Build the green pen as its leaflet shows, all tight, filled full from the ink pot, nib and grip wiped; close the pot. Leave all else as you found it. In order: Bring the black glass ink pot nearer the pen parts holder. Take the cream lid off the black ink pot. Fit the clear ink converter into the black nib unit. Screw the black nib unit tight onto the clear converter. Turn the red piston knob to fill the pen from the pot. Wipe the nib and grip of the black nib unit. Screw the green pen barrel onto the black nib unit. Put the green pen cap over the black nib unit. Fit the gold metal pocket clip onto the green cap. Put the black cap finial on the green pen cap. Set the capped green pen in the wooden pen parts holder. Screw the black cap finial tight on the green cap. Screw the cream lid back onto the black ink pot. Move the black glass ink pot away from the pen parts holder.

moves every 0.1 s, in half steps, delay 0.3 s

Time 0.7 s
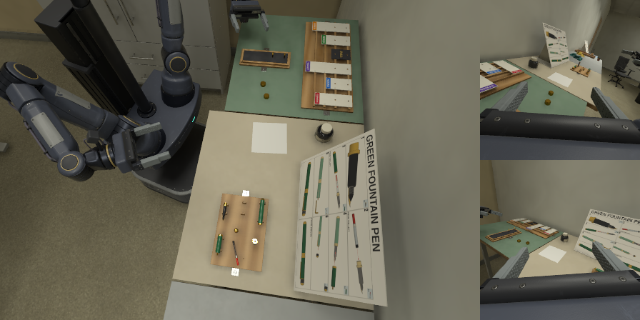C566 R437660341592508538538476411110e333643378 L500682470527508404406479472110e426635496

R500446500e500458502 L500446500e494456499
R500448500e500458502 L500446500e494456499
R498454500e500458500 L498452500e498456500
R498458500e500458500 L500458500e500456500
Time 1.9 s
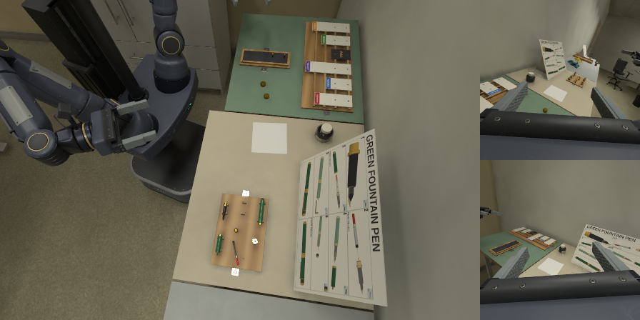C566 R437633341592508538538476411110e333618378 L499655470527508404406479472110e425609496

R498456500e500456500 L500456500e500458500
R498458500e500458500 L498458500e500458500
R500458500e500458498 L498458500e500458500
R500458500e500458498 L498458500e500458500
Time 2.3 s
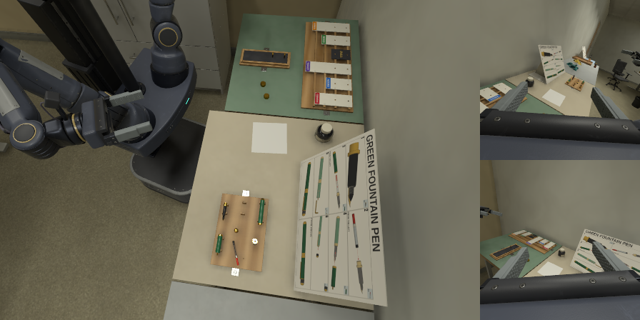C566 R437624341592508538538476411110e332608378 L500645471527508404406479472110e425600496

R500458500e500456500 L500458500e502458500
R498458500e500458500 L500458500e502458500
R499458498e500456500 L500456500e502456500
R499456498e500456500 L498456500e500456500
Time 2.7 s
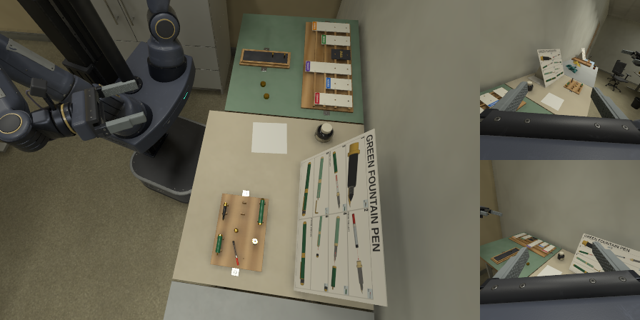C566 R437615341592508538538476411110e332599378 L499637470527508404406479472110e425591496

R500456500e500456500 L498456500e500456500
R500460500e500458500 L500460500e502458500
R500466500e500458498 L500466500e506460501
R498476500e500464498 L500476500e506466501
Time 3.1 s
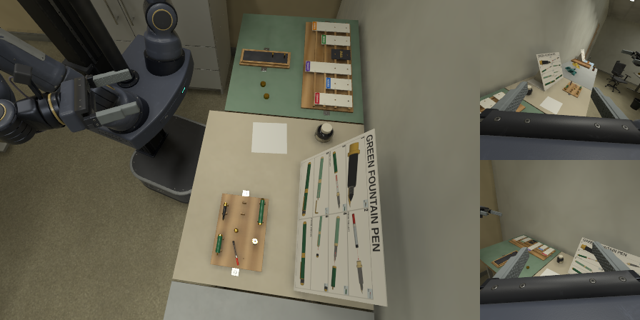C566 R437606341592508538538476411110e333590378 L499628470527508404406479472110e426582496

R498486500e500478500 L498486500e504480501
hold
hold
hold
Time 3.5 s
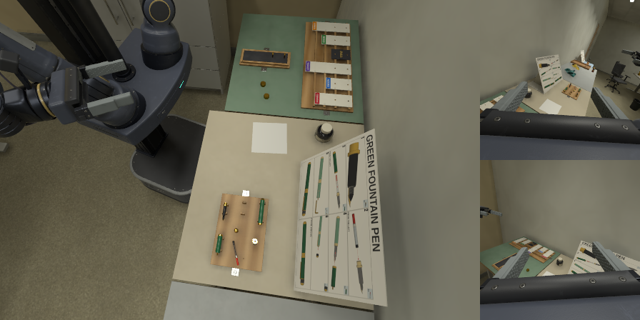C566 R437600341592508538538476411110e333582378 L500622471527508404406479472110e426574496

hold
B500499500
B500493502
B501485505
R497500495 B502476508
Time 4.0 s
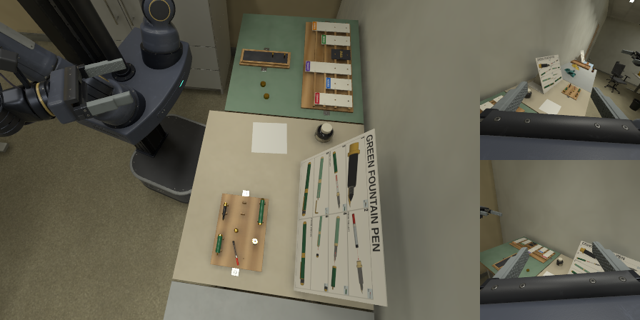C566 R437599341592508538538476411110e333581377 L499621471527508404406479472110e426573496

B503467511
B503457514
B504450517
B504444519
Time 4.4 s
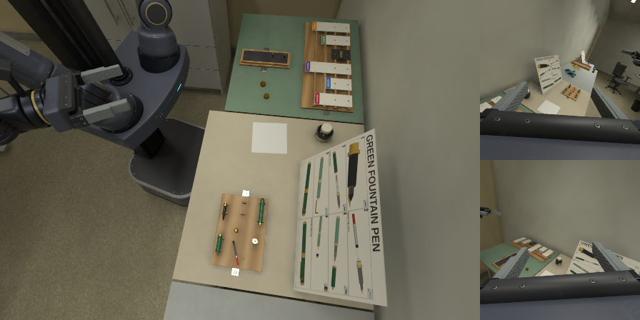C566 R436599334592508539540476412110e331581368 L496621465529508405407478470110e422573488

B505439521
B505434522
B506430523
B506429523
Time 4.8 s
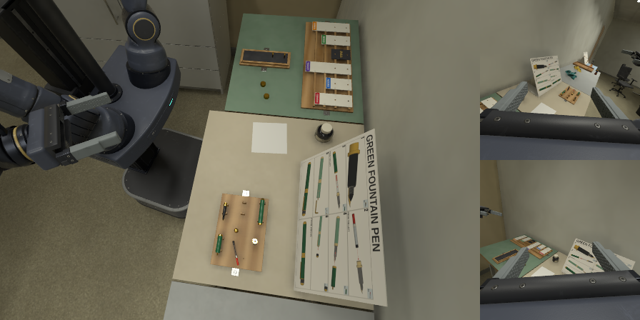C566 R434599315589508544545476414110e327581343 L486621449534508406409479465110e412573469

L500498498 B507427524
B506429524
B506429524
B505434522
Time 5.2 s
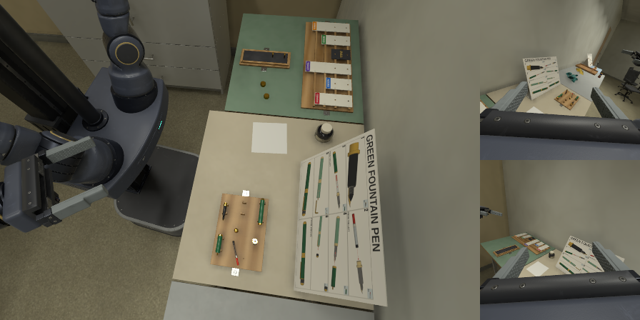C566 R432599293586508550550477417110e325581319 L477621430539508408411479460110e403573449

B505436521
B505443519
B504449517
B503455515
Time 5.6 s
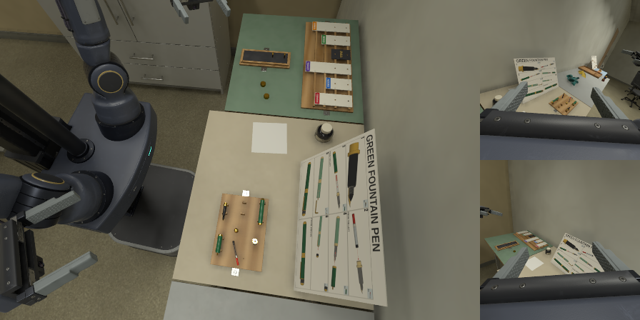C566 R433599269583508555556477420110e324581287 L468621408546508411414479454110e393573422

B503464512
B502472510
B501480507
B501490503
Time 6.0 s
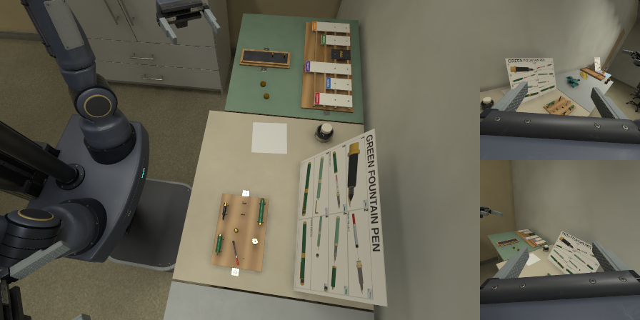C566 R434599251580508559559477423110e324581263 L463621392550508414416479450110e386573401

hold
hold
hold
hold
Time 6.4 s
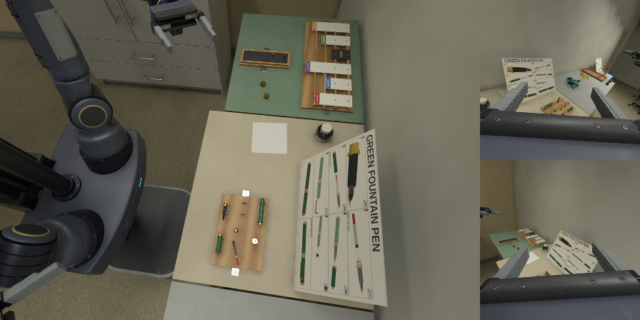C566 R435599245579508561561477424110e325581253 L461621386551508414417479448110e384573393

hold
hold
R501502502500500500478 L502502500500500500476
R509516514500496502500 L518516500504498501500
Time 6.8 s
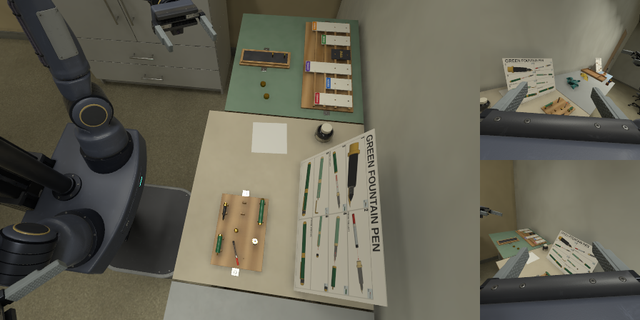C566 R435599246579508561561476424110e325581253 L461621387551508414417479448110e384573393

R522534530499492504500 L539534499507496504500
R536554547499490506500 L563556496509492504500
R546566560500486508500 L577570497511490505500
R547570562500486508500 L582574499513488505500
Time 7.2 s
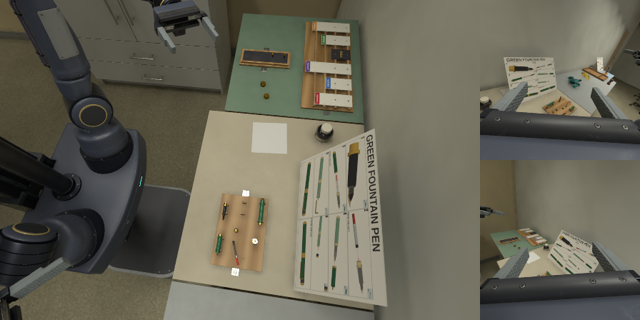C566 R436602248578509562562477425110e325581253 L464623387552509415418479447110e385573394

R547572562498486508500 L582576499515488506500
R545574564498486508500 L583576497515488506500
R544576566498484508500 L584576499515488506500
R543574563498486508500 L584576499515488506500
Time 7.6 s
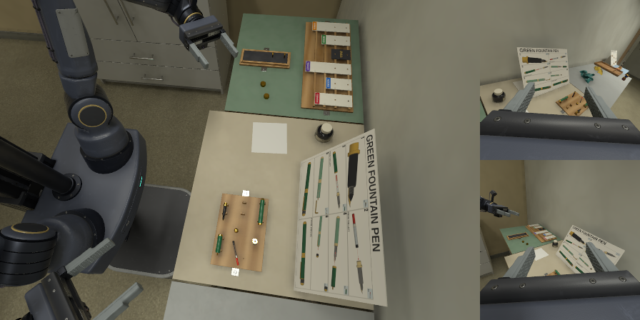C566 R447617262570514570571480433088e339576244 L482640387557520420423481440086e398578401

R538576564498486508500 L584578499515488506500
R532576565498486508500 L580574500515488506500
R528578566498486508500 L580574500515488506500
R523582567498486508500 L582574499515488506500
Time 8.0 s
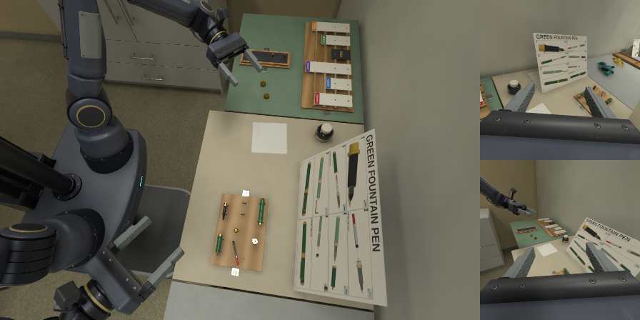C566 R456631274562518576578484440088e355574238 L498654386562529427428484433086e409583404

R518582566498486508500 L582574499515490508500
R512582564498486510500 L580572500515488506500
R506582563498486510500 L580572500515488506500
R499586566498484508500 L582576499515488506500
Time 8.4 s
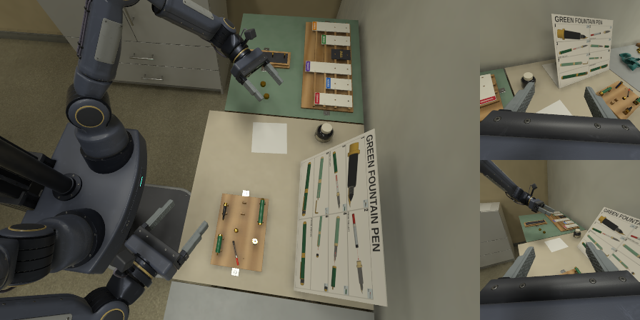C566 R462651290551523583586488450088e385576235 L518673386565540436434489426086e426594405

R495586565498486508500 L582576499515490506500
R491588566498486508500 L582576499515488506500
R489586565498486510500 L579574496515488506500
R490578559498486508500 L570568492513490505500
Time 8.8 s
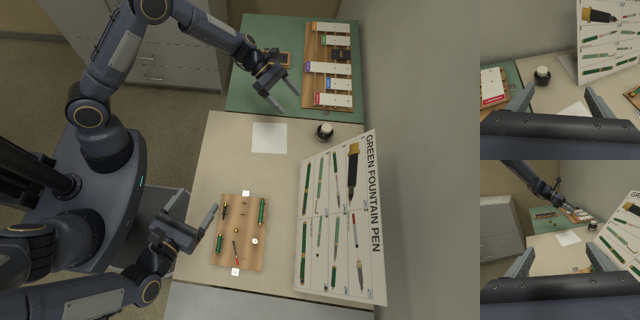C566 R463666302542526587591493459088e401581236 L533687386567548444439493421086e437602404

R490568551499488506500 L560560487512492503500
R491554539499492506500 L545548484506494501500
R492536527499494504500 L528534486
R494520515 L514518491
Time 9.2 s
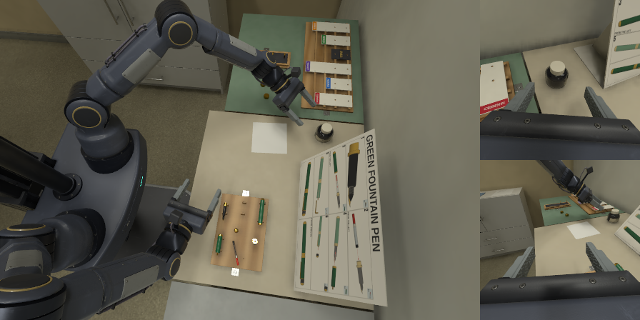C566 R462684316531529590595498468088e422593240 L549702385568556454445499417086e449616399

hold
hold
hold
hold
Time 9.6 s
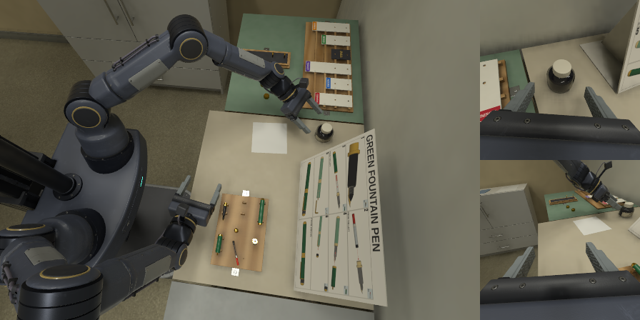C566 R461691321527530591596500472088e430600244 L555709382569557456446500416086e455625395

hold
R497498497 L496496499
hold
R497498497
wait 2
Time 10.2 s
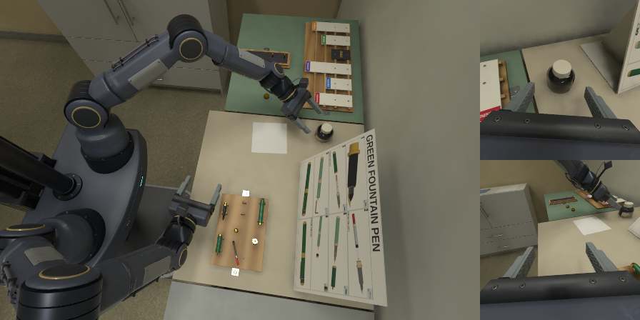C566 R461691321527530591596500472088e430600244 L554709382569557456446500416086e455625395

R498498500 L506502493
L515510487
L525520479
L530526476
L533528475
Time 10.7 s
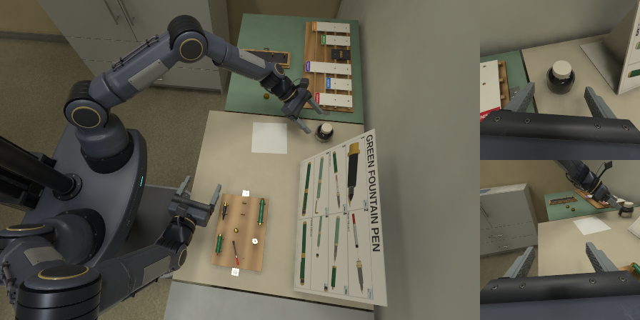C566 R461691321527530591596500472088e430600244 L555709382569557456446500416086e455625395

L535528475
L527520480
L515512487
L505504495
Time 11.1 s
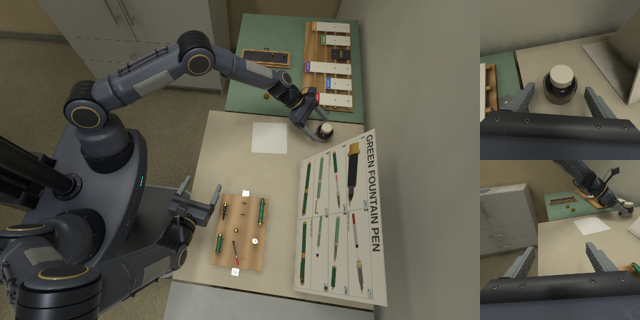C566 R461691321527530591596500472088e430600244 L562715377569557456446500416086e459633391

hold
L498498500502500500500
L496496499502500500471
hold
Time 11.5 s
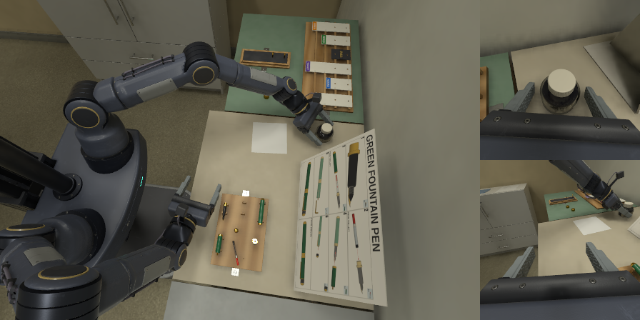C566 R461691321527530591596500472088e430600244 L566718375569557456446500416086e461640388

hold
hold
hold
hold
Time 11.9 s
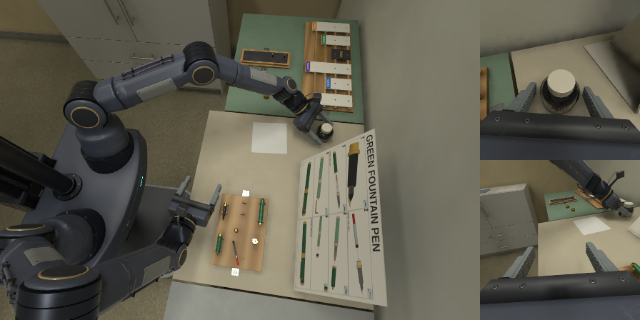C566 R461691321527530591596500472088e430600244 L566718375569558456446500416073e461639388

hold
L498498500500500498496
hold
L498500500500500500500
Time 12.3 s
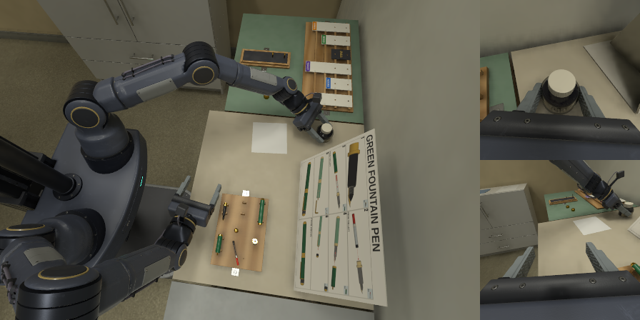C566 R461691321527530591596500472088e430600244 L566718375569558456446500416061e461639388

hold
hold
hold
hold
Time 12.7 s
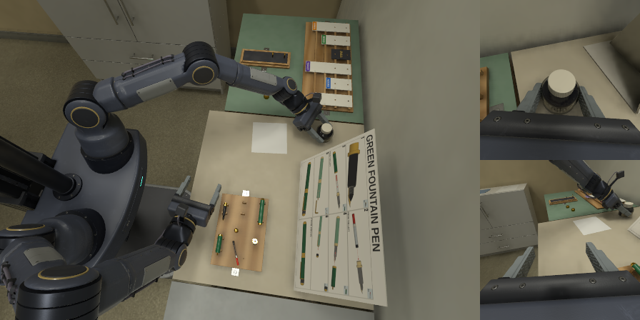C566 R461691321527530591596500472088e430600244 L566718375569558456446500416061e461639388

L498478500
L492460498500502500500
L465450492500508500500
L432458484500514500500
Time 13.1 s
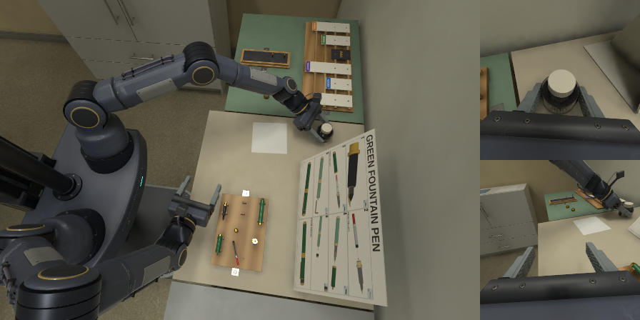C566 R461691321527530591596500472088e430600244 L565717375569558456446500416061e461638388

L410470479500516500500e468424521
L407484478502518500500
L405492478501518502500
L404496480500518502500
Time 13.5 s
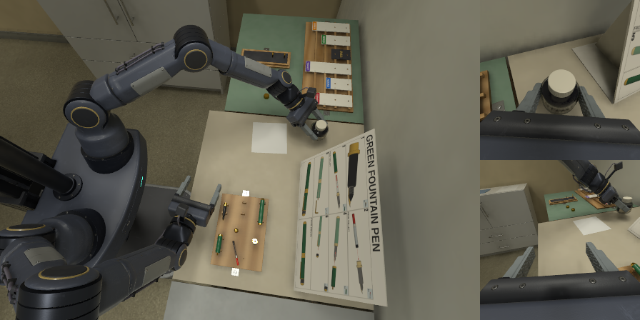C566 R461691321527530591596500472088e430600244 L557710373566558452441500419061e458628390

L404498480500518502500
L404498480500518500500
L404496480500518500500
L404496480500518500500
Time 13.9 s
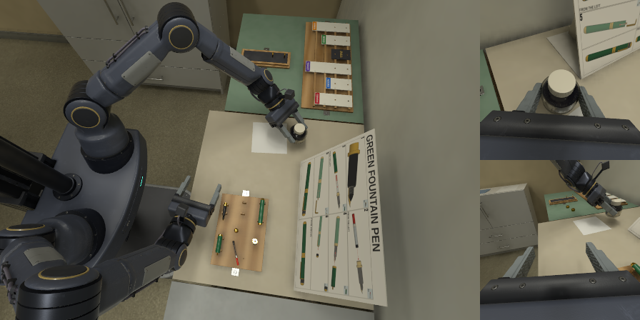C566 R461691321527530591596500472088e430600244 L535709368558559444431500428061e449614397

L405498478500518500500
L407498478500518500500
L406498480498518500500
L404498480498520500500
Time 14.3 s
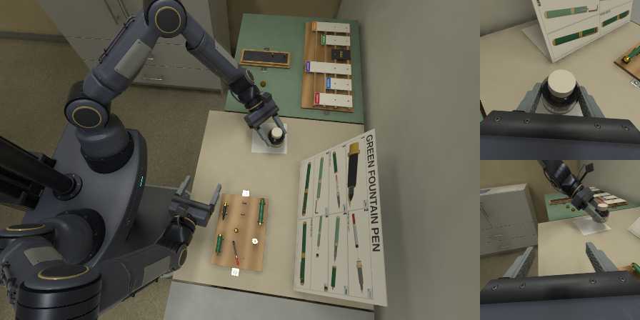C566 R461691321527530591596500472088e430600244 L517708365552559438423501436061e444609400

L404498480498518500500
L404500480498518500500
L406504480498518500500
L410508481498518500500
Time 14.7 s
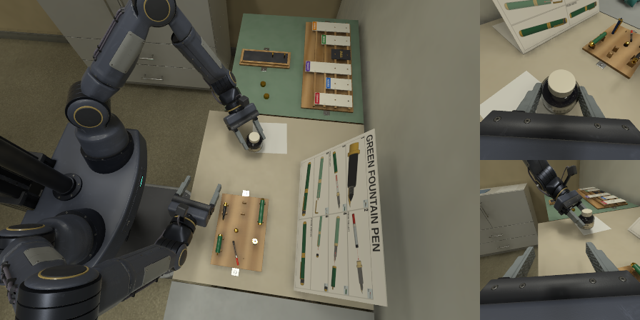C566 R461691321527530591596500472088e430600244 L498709361544559432416501446061e438604404

L420516483498516500500
L433524486498514500500
L461532493
L486532497
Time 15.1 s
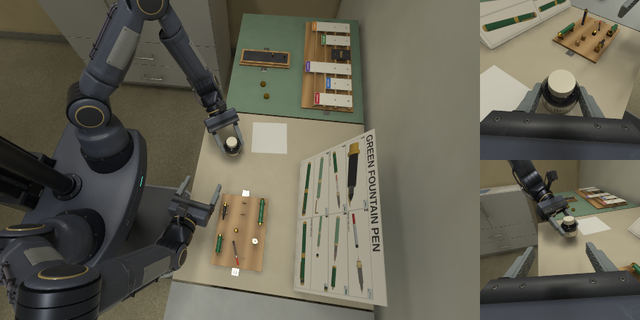C566 R461691321527530591596500472088e430600244 L477711356534558426409501458061e434602408

L496524499
L498514500500500500523
Le508504494
hold
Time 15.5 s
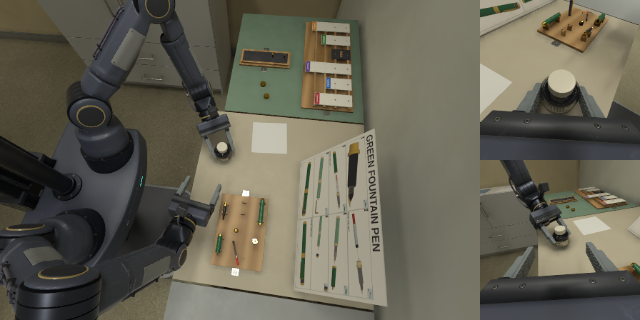C566 R461691321527531591596500472088e430600244 L472717355532557424408500462061e436608410

L500500500502500500500
hold
hold
L498500500
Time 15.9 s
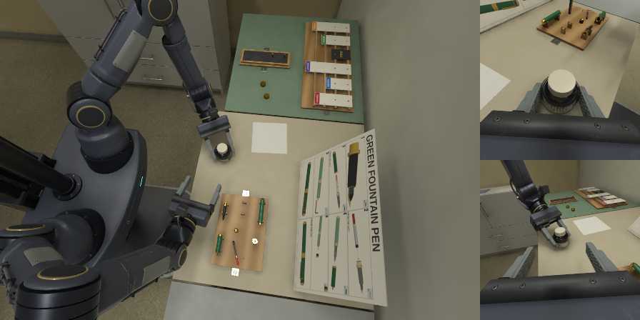C566 R461691321527530591596500472088e430600244 L472718355531558424408500462061e437608410

hold
hold
hold
L498458500503502497500
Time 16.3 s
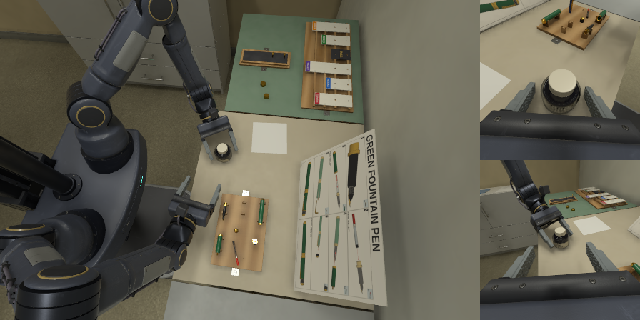C566 R461691321527530591596500472088e430600244 L472718355531558425408500462084e437608409

L498424500508508494500
L496432499527522482500
L496470501544538469500
L497484503553550465500
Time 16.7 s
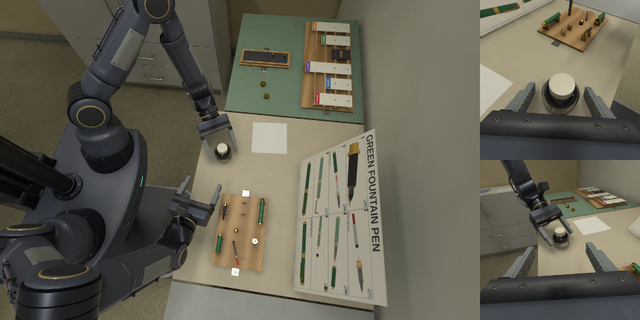C566 R461691321527531591596500472088e430600244 L472713356531558425407502463084e436606409

L497484505553554467500
L495482505552558469500
L495482505551562473500
L497484503548564478500
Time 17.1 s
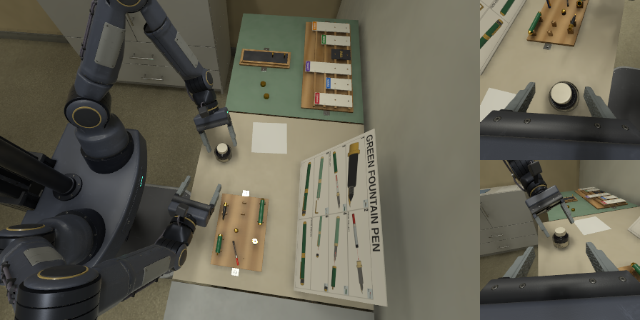C566 R461691321527530591596500472088e430600244 L472705356524576440405531501084e425589398

L497484503547564482476
L497482503546568486500
R498500500 L495482503543570490500
R500506508 L498484501542570495500
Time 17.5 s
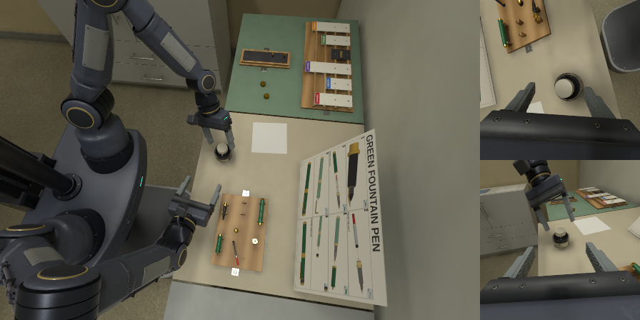C566 R461691321527530591596500472088e430600244 L471702357517589458421538548084e422583390

R505512522 L498484500541574499500
R508520535 L499484498538574503500
R509526541 L499484498536576506500
R510530543500500502500e530528538 L499490498522586503500
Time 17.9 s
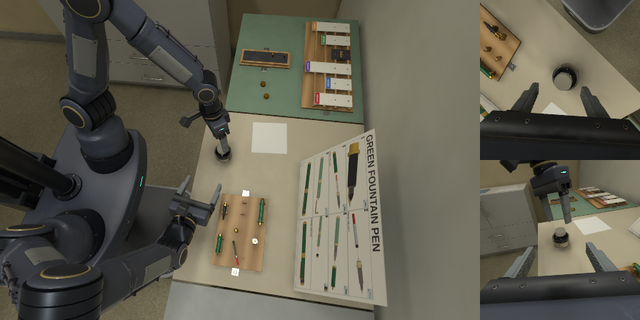C566 R461692323527530591596500472088e432601245 L471698358506599485466517593060e420579375

R510530545e530528540 L500496500508598500500
R511530548498500500500 L498500501502606500500
R512528544 L498500500500604500500
R509526539 L498498500500604500500
